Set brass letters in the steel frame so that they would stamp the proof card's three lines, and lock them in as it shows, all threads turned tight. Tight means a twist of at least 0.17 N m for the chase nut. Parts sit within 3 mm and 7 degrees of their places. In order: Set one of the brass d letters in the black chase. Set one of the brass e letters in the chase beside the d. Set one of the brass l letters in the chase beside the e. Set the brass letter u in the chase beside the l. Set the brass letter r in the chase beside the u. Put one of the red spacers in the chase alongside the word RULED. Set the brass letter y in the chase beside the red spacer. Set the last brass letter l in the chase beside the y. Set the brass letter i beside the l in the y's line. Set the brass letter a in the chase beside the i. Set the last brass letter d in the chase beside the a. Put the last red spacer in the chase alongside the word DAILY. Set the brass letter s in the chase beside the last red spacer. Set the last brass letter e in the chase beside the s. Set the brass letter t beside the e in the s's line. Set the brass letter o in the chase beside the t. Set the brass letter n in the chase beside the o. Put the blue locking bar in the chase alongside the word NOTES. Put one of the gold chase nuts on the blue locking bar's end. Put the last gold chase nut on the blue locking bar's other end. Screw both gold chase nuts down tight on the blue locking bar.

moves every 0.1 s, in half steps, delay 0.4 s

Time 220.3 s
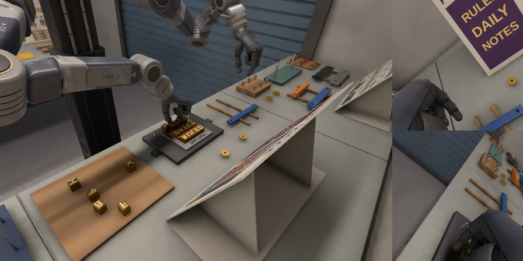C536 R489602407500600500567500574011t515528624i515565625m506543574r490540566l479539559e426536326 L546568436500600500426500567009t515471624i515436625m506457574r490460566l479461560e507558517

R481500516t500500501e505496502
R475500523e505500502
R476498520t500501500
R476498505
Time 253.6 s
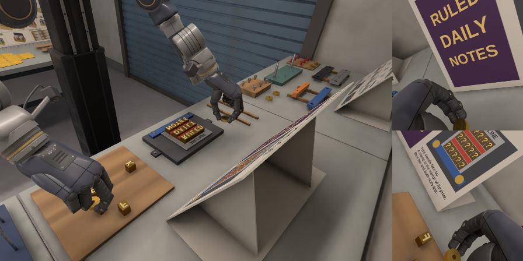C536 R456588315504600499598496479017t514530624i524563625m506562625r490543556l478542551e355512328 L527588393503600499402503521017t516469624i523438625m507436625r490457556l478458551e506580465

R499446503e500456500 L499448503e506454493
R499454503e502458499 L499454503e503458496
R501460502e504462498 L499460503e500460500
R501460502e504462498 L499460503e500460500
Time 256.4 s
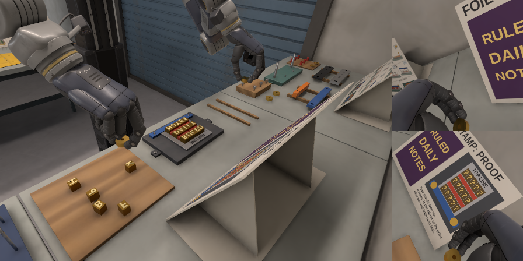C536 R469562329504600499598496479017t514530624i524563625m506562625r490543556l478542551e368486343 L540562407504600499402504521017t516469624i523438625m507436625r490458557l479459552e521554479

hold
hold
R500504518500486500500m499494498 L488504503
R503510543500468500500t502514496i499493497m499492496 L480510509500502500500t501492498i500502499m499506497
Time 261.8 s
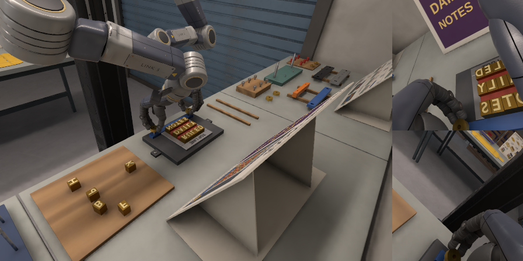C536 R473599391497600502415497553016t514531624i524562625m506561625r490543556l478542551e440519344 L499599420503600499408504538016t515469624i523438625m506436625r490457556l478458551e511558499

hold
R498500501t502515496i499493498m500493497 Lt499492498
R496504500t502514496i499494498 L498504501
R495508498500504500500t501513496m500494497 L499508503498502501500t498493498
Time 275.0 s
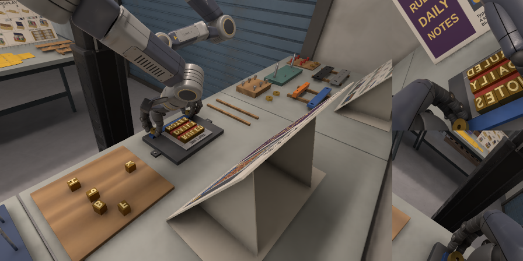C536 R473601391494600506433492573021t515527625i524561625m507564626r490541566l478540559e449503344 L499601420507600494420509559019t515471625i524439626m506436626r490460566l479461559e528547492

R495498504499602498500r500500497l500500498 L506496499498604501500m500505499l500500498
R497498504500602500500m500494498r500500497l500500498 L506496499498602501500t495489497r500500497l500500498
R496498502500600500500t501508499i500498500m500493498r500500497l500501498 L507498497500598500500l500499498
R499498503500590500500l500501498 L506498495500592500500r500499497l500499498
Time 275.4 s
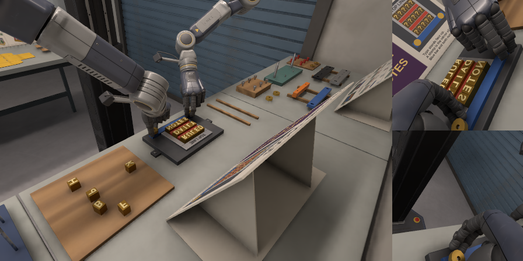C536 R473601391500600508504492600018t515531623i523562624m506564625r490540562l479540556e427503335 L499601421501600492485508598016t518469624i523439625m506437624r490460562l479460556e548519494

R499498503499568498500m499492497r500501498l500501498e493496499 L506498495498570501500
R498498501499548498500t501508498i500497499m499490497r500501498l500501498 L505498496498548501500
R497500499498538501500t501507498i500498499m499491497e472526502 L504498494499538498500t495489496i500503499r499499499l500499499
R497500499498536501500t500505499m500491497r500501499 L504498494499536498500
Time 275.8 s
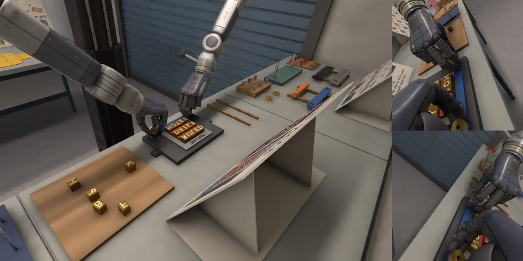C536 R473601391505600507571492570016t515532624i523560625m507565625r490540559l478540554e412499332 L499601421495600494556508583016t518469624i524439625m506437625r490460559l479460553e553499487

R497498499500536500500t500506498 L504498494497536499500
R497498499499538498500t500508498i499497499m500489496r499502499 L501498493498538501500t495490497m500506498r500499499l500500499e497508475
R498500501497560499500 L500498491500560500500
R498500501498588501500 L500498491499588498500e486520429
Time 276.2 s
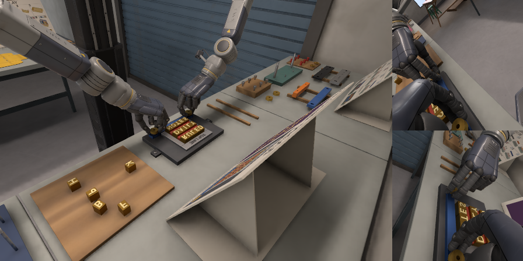C536 R473601392507600504591492540015t516532624i523560624m506565626r490541557l478542551e408501332 L499601421493600496582508556015t517468624i524439625m506436625r490459557l478459552e553496480

R499498498500606500500m499490496 L499498489497606499500e478538422
R499498498500610500500m499491496 L498498490499610498500e469536411
R499498498498610501500m499489496e502650616 L497498493499610498500e458518392
R499498498498610501500e535628621 L495500494500610500500e449510392
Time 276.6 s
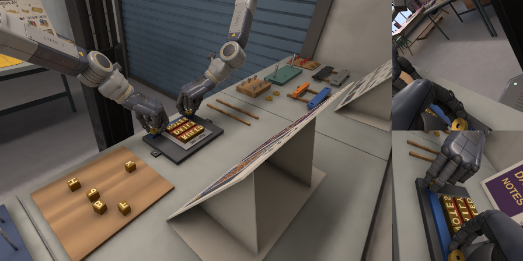C536 R473601392508600500600492501015t516532624i523560624m507565626r490543556l478542551e401512335 L500601421491600499598509520016t516468624i524439625m507436626r490458556l478458551e553497473

R496498500498586501500 L495498494500584500500m499508497r500499500e459518427
R494500501498542501500 L495498494500540500500e479516470
R494500501498512501500t497507498m500490495
L494498496499502498500
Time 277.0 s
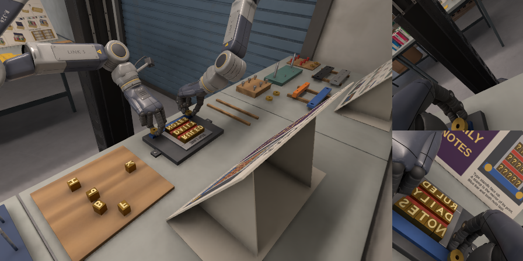C536 R473601392506600495569492428015t517532624i523561625m506564626r490543556l478542551e395543354 L501601421493600505581509442016t514468624i524439625m507435626r490458556l478458551e546502455

hold
hold
R494492501498494501500t498503499i500498499m500495498 L494492496498494501500t499495499i499502500m500504499
R494484501498484501500t500501500i499500500m500500501 L494486496498480501500t499500500i500501500m500501500
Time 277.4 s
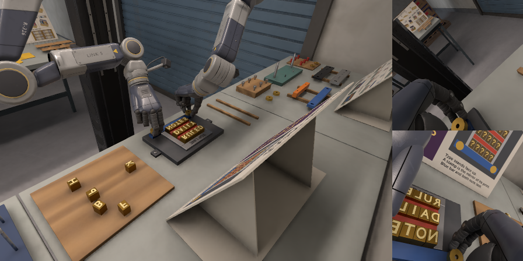C536 R473601392504600493546492412015t518533624i523562625m506564626r490543556l478542551e399555367 L501601421494600507562509422016t514468624i524439625m506435626r490457556l478458551e541504446

R496484500499448498500t500499500i500501500m500501500 L495484498498446501500t500501500i500499500m500499500
R496488500499414498500t500498500i500502500m500503500 L496488500500414500500t500503499i500497499m500498499
R496494500499398498500t500495500i500504500m500504499 L498494501500400500500t501503500i500496500m500496500
R498498501499394498500t499494500i500504500m500504500r500499502l500499502e509342389 L501498502500396500500t501506500i500494500m500496500r500501502l500501501
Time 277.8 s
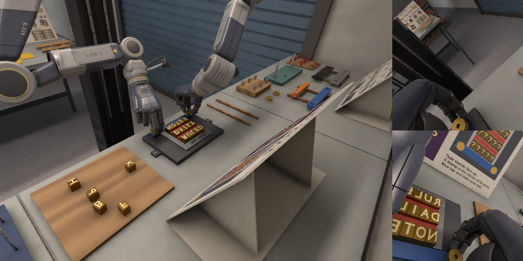C536 R473601392504600493549492413017t518532624i524563625m507565626r490543556l478542551e399555367 L501601420495600507564509424017t514468624i524438625m506434626r490457556l478458551e542504446

R496500502500394500500t498495500i500504500r500499504l501498503 L500500504498396501500r500500504l501502505
R497498504502394499500r501497504l501498505 L498500505498396501500r500501504l500501504
R496498502502394499500r500499506l500500504 L498498505498396501500m500500499r500502506l501502504
R497498499502396499500t499499500r500500504l500500503 L497498504498400501500i499499500r500502505l501501504
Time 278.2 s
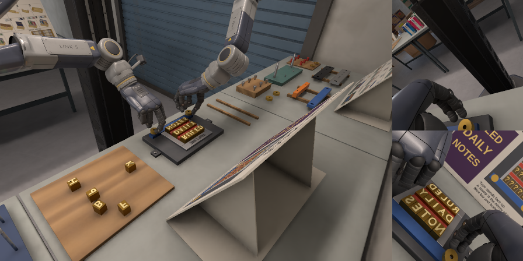C536 R472599391508600496590491457023t518529624i523566625m507568626r490543556l478542551e397535346 L500599420492600503597508477023t514471624i524435625m506432626r490457556l478458551e549503462

R498498496502410499500r500500504 L496498502500414500500r500500503l501501504
R498498496502426499500r500500502l500500502 L496500502500430500500r500500502
R498500496500436500500r500500502 L496498500497438499500r500500502
R499500498500438500500l501500501e539490503 L496498500497440499500e500502496
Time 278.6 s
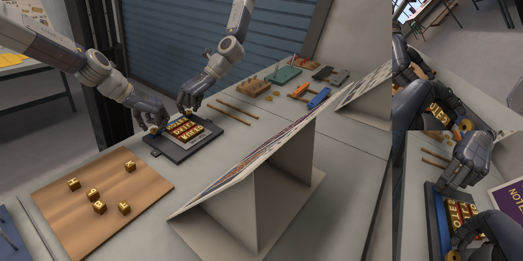C536 R472599391508600502594492533029t516525624i523569625m507569626r490540562l478540556e404505333 L500599420492600496585509552029t515475624i524431625m506430625r490459562l478461556e553501484

R500498500500438500500 L496500502499440498500e497534521
R498498501500438500500l501499501 L498502505502440499500
R500500500500434500500 L498500505502436499500
R500500500500418500500e562518515 L498500501499420498500
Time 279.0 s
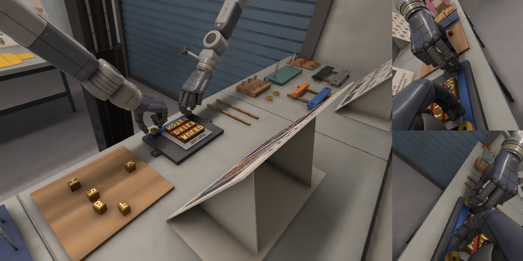C536 R473599391505600506563492577030t515525624i523569625m507569626r490541565l478540559e414494332 L500598420495600492547509588030t515475624i523431625m506430625r490459565l479461559e554495486

R502500499500404500500e565538520 L497500499499404498500
R499500498501398502500 L497498499499396498500e433656523
R500500500501396502500e598522542 L496498500499396498500
R501498502500396500500e588524545 L496498497499396498500
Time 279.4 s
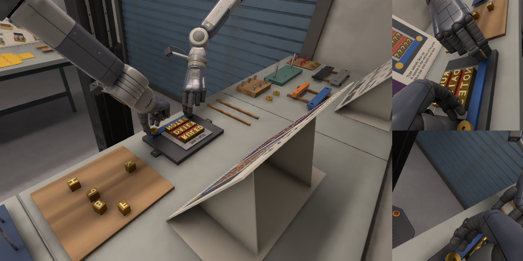C536 R473598391502600508518492598030t515525624i523569625m507569626r490541566l479539560e424494333 L499599421499600492500508600030t515475624i523431625m506430625r490459566l479461559e552504491

R499502503500406500500 L497502499501406497500
R498514501498436501500 L495514503502436499500
R498518501498468501500 L496518500501466497500
R499512503500488500500 L499512498499486498500
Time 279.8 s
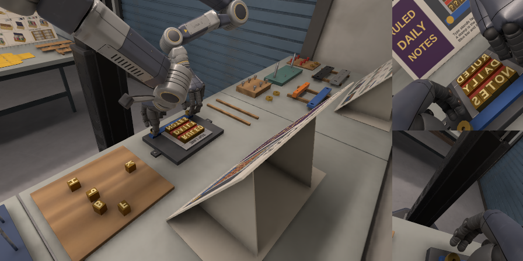C536 R473598391495600507445491583030t515525624i523569625m507569626r490541566l479539560e440499339 L499598420505600493431509572030t515475624i523431625m506430625r490459566l479461559e539535495

hold
hold
R496498502
hold
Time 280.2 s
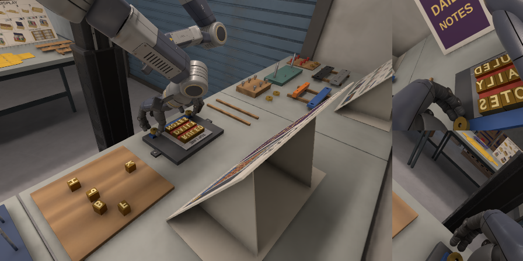C536 R473601391493600504416491554030t515525624i523569625m507569626r490541566l479539560e453503347 L499601421508600497408508538030t515475624i523431625m506430625r490459566l479461559e520554493

Rt500505500i500496500m500493499 Lt500495500i500505500m500505500
R498500501500504500500t500511500i500490500m500488499 L500500500500504500500t500489500i500511500m500511500
R498500501500514500500t500509500i500490500 L500498500500512500500i500511500m500511500
R496500502500530500500t500498500i500496500m500498500 L500498500500526500500t500499500i500499500m500499500
R495500503500550500500t500500499i500498500m499498499 L500500500500548500500t501494498i499499499m500499498r500500498l500499499
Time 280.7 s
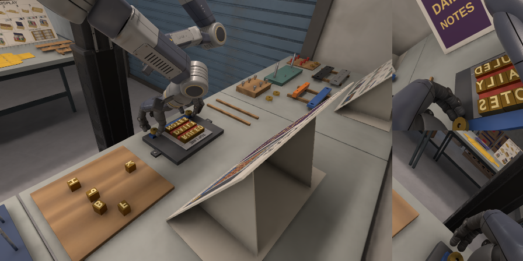C536 R473601391493600505416491553030t515525624i523569625m507569626r490541566l479539560e453503347 L499601420508600496408509537030t515475624i523431625m506430625r490459566l479461559e520554492

R495500503500580500500t500509498m499496498l500500499 L500500500499580498500t501489496i499501498m500501497r500500497l501500497
R496500502500602500500t501515497i499498499m499494498r500500497l500500498 L503500501499604498500t501490497l501500497
R498500501500606500500t501516497i499497499m500493498l501500497 L504498503500608500500t499489497i500504499m500505499r500500497l501500497
R496498502500604500500m500492497r500500497 L505498502500606500500r500500497
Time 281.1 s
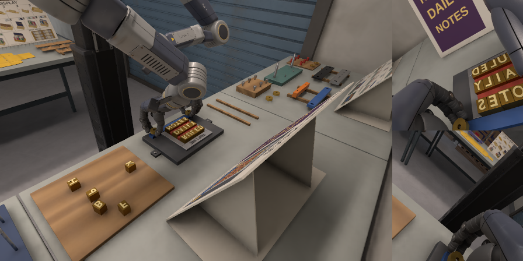C536 R473601391493600505423492563019t515527625i524559625m507562626r490541566l479539560e450503345 L499601420507600496412508546019t515471625i524438626m506437626r490459566l479461559e524551493

R496498502500604500500t501512497r500500497l501501497 L507498501500604500500t496490497l500500498e548368488
R496500502500604500500i500497499m499490496 L507498501500604500500t495490497r500500497l500500498
R496500502499602498500r500500497l500500498 L508498498498602501500l500500498
R496498502498598501500t502510497r500500497l500500498 L507498497498600501500r500499497l500499498
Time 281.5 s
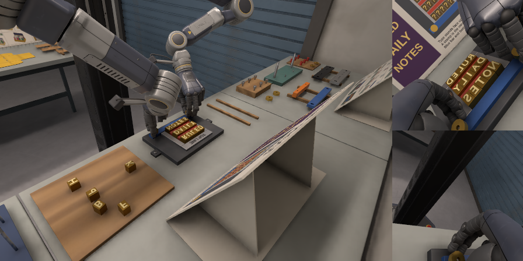C536 R473601391498600508480491598015t515530625i523558625m506563626r490541564l479539558e431504336 L499601420503600492462509592016t519469624i523439624m506437624r490459563l479461556e545525494

R498496501500584500500 L507498497500584500500t495490497
R499498498499556498500m500490496r500501497l500501498e489502501 L506498495500556500500t494490497r499499498l500499499
R496500497497536499500 L506498495499536498500
R496500497497528499500m500488495 L504498494497530499500
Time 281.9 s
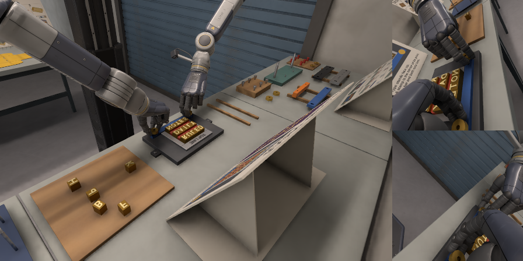C536 R473601391504600508554491583015t514531624i523558625m506564627r490541561l479540555e412501332 L499601421496600492537509593016t518469624i523439624m506437625r490459559l479461553e553501489

R497500499498528501500t500508498m499489496r499501499l500501499e479520501 L504498494497528499500t495492497r500499499l500499499
R496500497498528501500 L503500492499528498500e499506483
R496500497500526500500 L503500492499528498500
R496498497499526498500 L503498492500528500500
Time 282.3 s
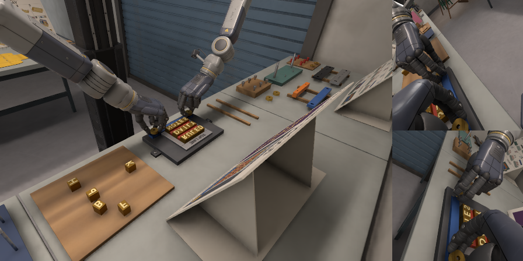C536 R473601392507600505586491550014t516533624i524558625m507565627r490541557l479540552e409500332 L499601421493600495575509566016t517468624i523438624m507436625r490458557l479460552e553496482

R498500496497542499500t500507498m500488495r500501499 L502498490499540498500
R499500498498574501500 L499498489497574499500
R501498497498602501500m500487494e451638561 L499500489497602499500e480528416
R500498496498614501500t499506498m499488495 L499500489500614500500e471542412
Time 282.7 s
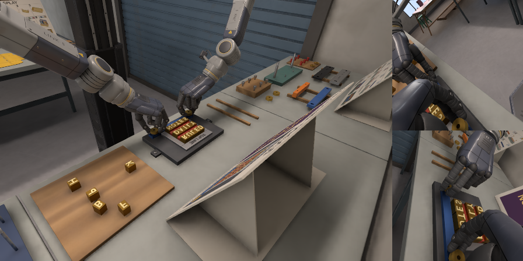C536 R473601392508600504595492530013t516534624i524558625m506566627r490542556l478541551e405505333 L500601421492600496587509548016t516468623i524438625m507436625r490458556l478459551e553497479

R498498496498616501500 L498500490499616498500
R498498496498616501500t498507498m499487495e526638625 L496500491499616498500
R496498497496598502500 L494498492500598500500e450510409
R493498499496552502500 L495498494500552500500
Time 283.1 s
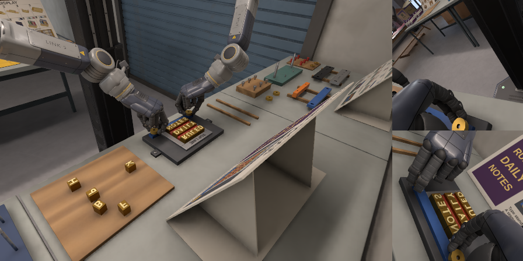C536 R473601392508600500597492479014t517533624i524558625m507565627r490543556l478541551e396525340 L500601421491600500600509498016t516468623i524438625m507436625r490458556l478459551e551499467

R491498500498516501500t496507498 L496500495499516498500
Lt498493499i499504499m500507498l500499500
L494498496
R491496500498498501500t497504499i499497499m500493497 L494496496500496500500t499496499i500503499m500504498
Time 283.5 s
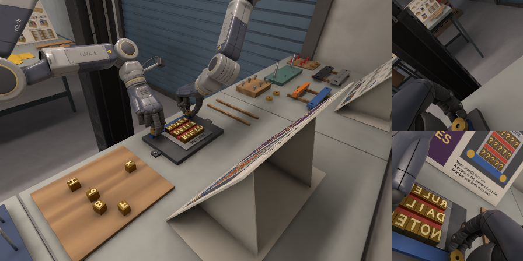C536 R474601392505600494552492415014t518533624i524559625m506564627r490543556l478541551e398553365 L501601421494600507567509426016t515468623i524438625m507435625r490458556l478459551e542503446

R491490500498492501500t499501500i500499500m500499500 L494490496500492500500t500499499i500501500m500501500l500501500
R491484500498474501500t500499500i500501500m500501500 L494486496498474501500t500501499i500499500m500499500
R493484499497436499500t500498500i499501500m500502500 L495484498497436499500t500502500i500497500m500498500
R495490498497406499500t500497499i499502499m500503499 L497490499500408500500t500503500i500496500m500496500
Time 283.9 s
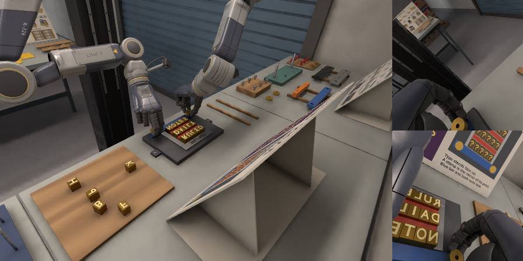C536 R473601392505600493546492411014t518533624i524559625m506564627r490543556l478541551e398555368 L501601421495600507562509422016t514468624i523438625m507435626r490458556l478458551e541503444

R496496502500396500500t499493500i500508500m500506499r500499502l500499502 L501496502501398502500t500504500m500497500r500501502l501500501
R497500504501394502500t498494500m500504499r500497503l500499504 L502500504498396501500t501504500i500497500r500503503
R497500504500392500500i500505500m500502499r500498506l500499503 L501500506498396501500t501504500i500498500m499500499r500502506l501501505
R496498502502392499500r500499504l501499505e543348442 L498498505500396500500t501503501i500498500r500501504l500501503
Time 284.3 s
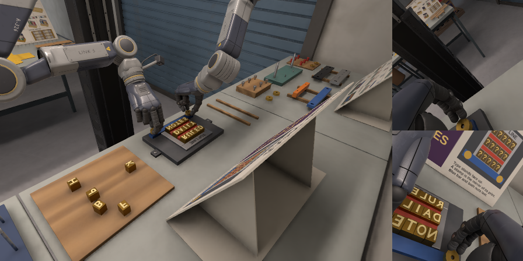C536 R472599391506600494564491424017t518531624i524561625m506565627r490543556l478541551e397548358 L500599420494600505579508439019t514469623i524437625m507433626r490458556l478459551e545502451

R496498502502392499500t499499500m500499500 L495498504500396500500r500500503l500501506
R496498500500394500500m500499500r500500502l501499504 L495498504498398501500r500500502
R496498497500396500500r500500502l500500502 L495500503498400501500r500500502l501501504
R498500496502402499500r500500502 L496498500498408501500r500500502e501480493
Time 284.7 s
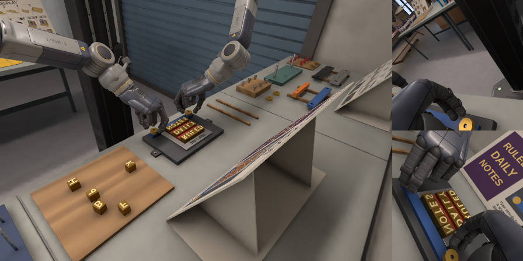C536 R473599391508600499599492491030t516525624i524568625m506570626r490540559l478540554e399517337 L500599420491600499599509511027t514474623i524432625m507430626r490460560l478459553e552502475

R498500496502422499500r500500502l500500501 L496498502499426498500r500500502e501504502
R497500499500442500500r500500502 L500500504501444497500r500500502e497530521
R500498500500452500500e534504506 L498502505501454497500
R500498500500452500500 L497500504499454498500
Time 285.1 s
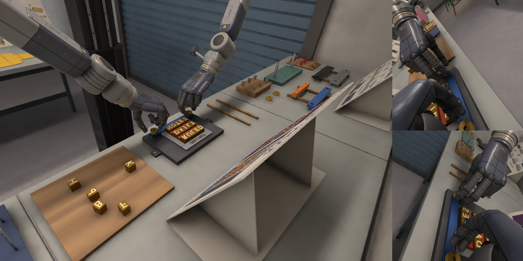C536 R472598391506600505577492563030t516524624i524569625m506570626r490540563l479539559e412495332 L500599420494600494563509577030t515476624i524431625m506431625r490460563l478461559e553496487

R501500502500434500500e547518511 L496500500499434498500
R501500502500410500500e559536516 L496500500500412500500
R501500497500398500500 L496498500500400500500e442648527
R501500497500396500500e585532535 L497498499499396498500e422658508
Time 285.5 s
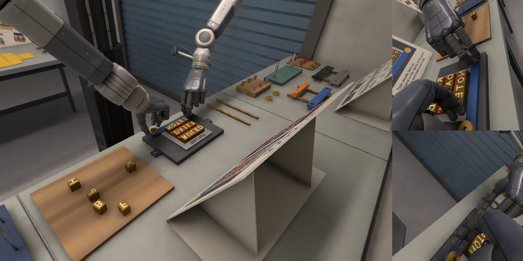C536 R473598391503600508539492592030t516524624i524569625m506570625r490540565l478539560e421493333 L500599420498600492520509598030t515476624i524431625m506430625r490460566l479461560e553501490

R501500502500396500500 L497500499499396498500e405648481
R498500501500398500500 L495500498501400497500
R500508500500424500500 L494508501502424499500
R499518503498456501500e539522530 L495518503502454499500
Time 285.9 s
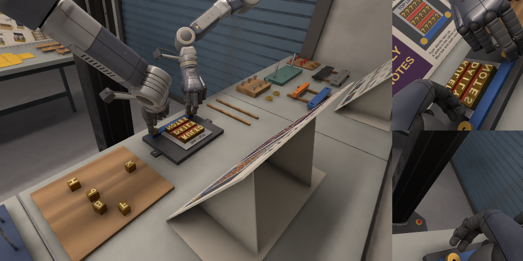C536 R473599391498600508479492597030t516524624i524569625m506570625r490540566l478539560e433498336 L499599420502600492461509592030t515476624i524431625m506430625r490460566l479461560e546523495

R499514503498480501500e513524514 L500516500501480497500
R498506501 L499506498499494498500
hold
hold
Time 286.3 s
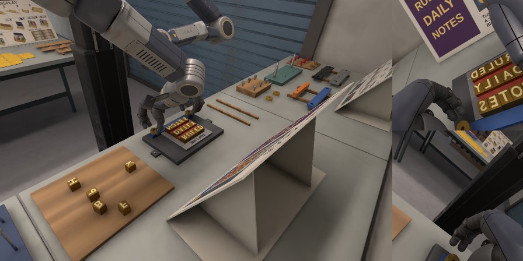C536 R473599391494600506421492560030t516524624i524569625m506570625r490540566l478539560e451501346 L499599420507600496411508546030t515476624i524431625m506430625r490460566l479461560e525550492

R499498503500504500500t499502500i500498500m500497500 L498500501500504500500t500498500i500501500m500502500
R501498502500510500500t499510500i500490500m500489500 L498500501500510500500t500489500i500510500m500510500
R501498502500526500500t500511500i500489500m500488500 L498500501500524500500t500488500i500511500m500511500
R498500501500544500500t500502500i499499500m500500499 L501498502500542500500t500495500i500505500m500504500
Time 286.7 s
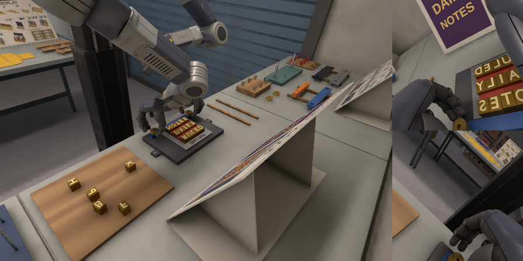C536 R473601391493600504416492553030t516524624i524569625m506570625r490540566l478539560e453504347 L499601420508600497407509537030t515476624i524431625m506430625r490460566l479461560e521554491

R495500503500574500500t501503498m500501498r500500499l501500499 L501498502499572498500t501496498i499497500m500499499r500500499l500500499
R495500503500598500500t501508497i499503499m499499497r500500497l501500497 L501500502499600498500t500491496i499498499m500501498r500500497l500500498
R495500503500606500500t502510497i500499499m499497498 L501500502500606500500t500489496i499501499m500502498l501500497
R495498503500604500500t501511497i500496499m500494498r500500497l501500497 L504498503501602502500r500500497e571358510
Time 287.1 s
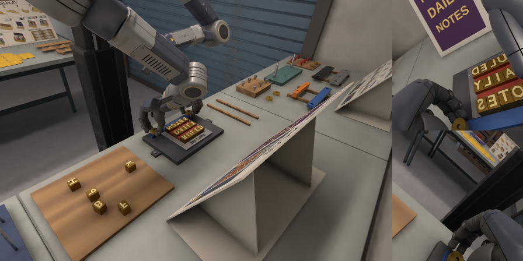C536 R473601391493600505421492561018t515528625i524561625m507562626r490540566l478539560e450504346 L499601420507600496411509545018t515471625i524438626m506437626r490460566l479461560e524551492

R495498504499604498500t500508498r500500497l501500497 L504498500500604500500t498489497i500504499m500504499r500500497l501499497e549372505
R495498504499606498500 L506498499498608501500r500500497
R497498504500604500500m499493498r500500497l500500498 L506496499498606501500r500500497l500500498
R497498504500600500500i500499500r500501497l500500498 L507496497498600501500r500499497l500500498
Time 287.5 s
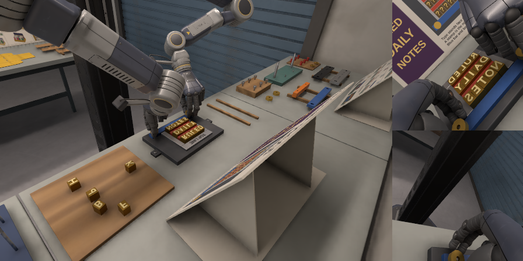C536 R473601391497600508475492597018t515530624i523563624m506564624r490540563l479539557e432505336 L499602420504600492457509590018t517470624i523437625m506437624r490460563l479461558e545526493

R499496503501590497500i500498500m499492498l500500498 L506498495498588501500m500505498l500500498
R498496501501562497500t501508498r500501498l500501498e497490499 L505498496500562500500r500499498l500499498
R497498499500538500500m500491497e492508502 L505498496500540500500
R497500499498530501500i499497499r500501499e480516500 L502498495499530498500
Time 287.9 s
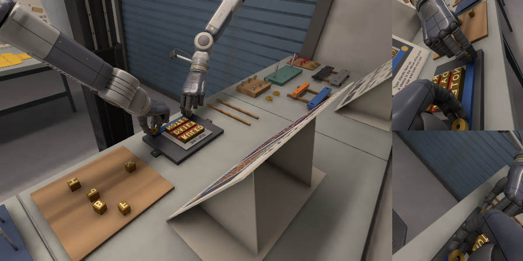C536 R473601391503600507550492586016t514531623i523561624m507565625r490540560l479539554e412501332 L499602421497600492533508594016t518469624i524439624m506437625r490460560l479460555e553502490

R497500499498528501500m500490496l500501499 L502498495497528499500t496491498r499499499l500499499
R497500499498526501500r499501499e477522502 L502498495498528501500
R497498499500528500500r499501499l500501499 L501498493500526500500
R497498499499528498500 L501498493499526498500r500498499l500499499
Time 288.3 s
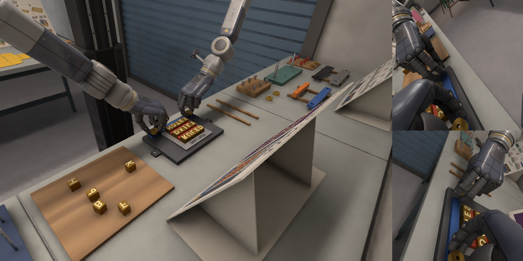C536 R473601391507600506585491551016t515532623i524560625m506565626r490541557l479540552e410499332 L499602421493600495574509567016t518468624i524438625m506436625r490459557l479460552e553497482

R497500499499534498500 L501498493499534498500e498504477
R497498499498562501500e466570521 L501498493497562499500
R500498500498592501500e456618547 L500498491497592499500e486524425
R500498500500608500500 L499498489500608500500e476538416
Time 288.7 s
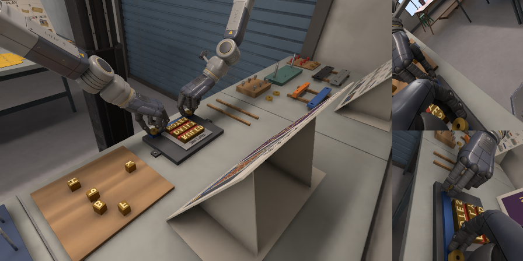C536 R473601392507600504594492532015t515532623i523560625m506565626r490542556l478541551e405505333 L500602421492600497586509550016t518468624i524438625m506436625r490459557l478459551e553496478

R499498498499614498500t499506499r500501500 L498498492500614500500e464534402
R499498498498616501500e515648621 L497498493499616498500
R499498498498610501500e538624626 L495498494499610498500e448514399
R496500500498572501500 L495498494500572500500e465522446
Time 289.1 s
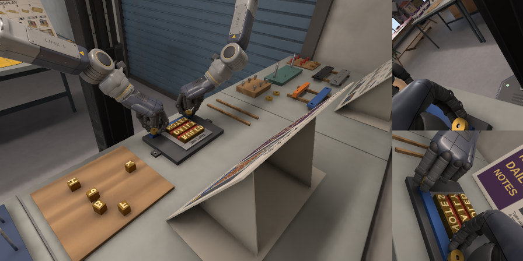C536 R473601392508600500599492488016t515532623i523561625m507565626r490542556l478542551e397521338 L500601421491600500599509506016t518468624i524438625m506436625r490457556l478458551e552499469

R494498501498530501500 L496498495500528500500e486510480
hold
R494500501498500501500
R494498501t497505499m500492497 Lt498494498m500506498
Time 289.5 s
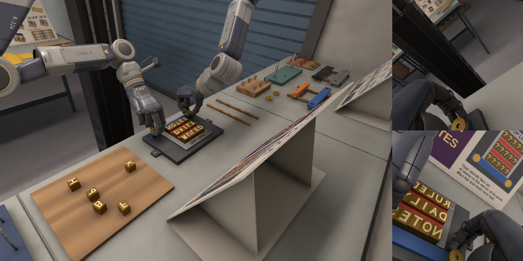C536 R473601392506600494557492418016t516531624i523561625m507564626r490543556l478542551e398552362 L501601421494600506571509430016t517467624i524437625m506435625r490457556l478458551e543503448

R494492501498494501500t499502500i500499500m500497499 L495492498500494500500t499498499i500501499m500502499
R494486501500486500500t500499500i500501500m500501500 L495484498500484500500t500501500i500499500m500499500
R496484500499452498500t500498500i500501500m500502500 L495484498498452501500t500502500i500498500m500498500
R496488502499416498500t500497500i500502500m500503500 L497488499498416501500t500503500i500497500m500497500
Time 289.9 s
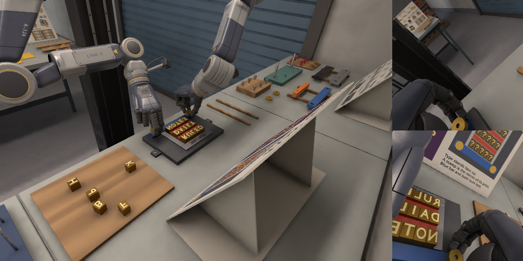C536 R473601392504600493546492412016t516532624i523561625m507564626r490543556l478542551e399556368 L501601420495600507562509422016t516467624i524437625m506435625r490457556l478458551e541505445

R496494502499398498500t500495500i500504500m500505500 L499494503500400500500t500504500i500495500m500495500
R499496503500396500500t499495500i500505500r500499502l500499501 L502498504500396500500t500505500m500498500r500501502l500501501
R497498504502394499500i500504500r500498506l501498505e521338413 L500500504500396500500t499504500i500497501r500502506l501503503
R497498504502394499500r500499504 L498500505498396501500t499503500r500502504l500501504
